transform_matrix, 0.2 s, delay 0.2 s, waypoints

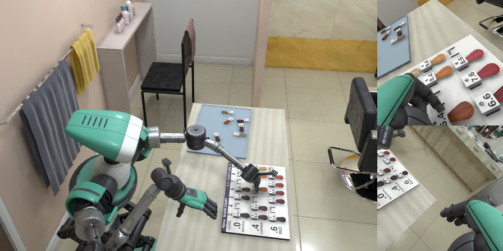R 502 -206 1171, 1 1 -100, 92 38 1, 96, tips 15 -12 123, 21 106 124, 4 106 125, -13 107 122, -28 104 102. L 672 246 881, 18 2 -98, 15 -99 0, 11, tips 15 -28 124, 15 -64 125, 6 -45 63, -10 -42 56, -22 -41 51. Base. Camera 735 -1010 2191, -24 76 -61, 96 28 -2
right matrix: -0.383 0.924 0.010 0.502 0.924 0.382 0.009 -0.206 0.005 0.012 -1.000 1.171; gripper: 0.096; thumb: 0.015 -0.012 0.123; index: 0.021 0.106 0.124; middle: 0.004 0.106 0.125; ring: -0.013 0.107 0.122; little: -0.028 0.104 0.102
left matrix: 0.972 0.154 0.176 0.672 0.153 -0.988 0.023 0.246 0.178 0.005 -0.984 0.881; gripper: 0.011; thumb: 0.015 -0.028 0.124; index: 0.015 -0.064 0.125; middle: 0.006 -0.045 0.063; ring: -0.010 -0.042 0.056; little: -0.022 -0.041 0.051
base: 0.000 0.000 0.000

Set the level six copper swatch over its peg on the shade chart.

right matrix: -0.378 0.926 0.010 0.502 0.926 0.378 0.009 -0.205 0.005 0.013 -1.000 1.171
left matrix: 0.973 0.146 0.177 0.673 0.145 -0.989 0.021 0.245 0.178 0.005 -0.984 0.868; gripper: 0.000; thumb: 0.016 -0.041 0.121; index: 0.017 -0.052 0.122; middle: 0.006 -0.044 0.064; little: -0.021 -0.041 0.051
base: 0.001 0.000 -0.001
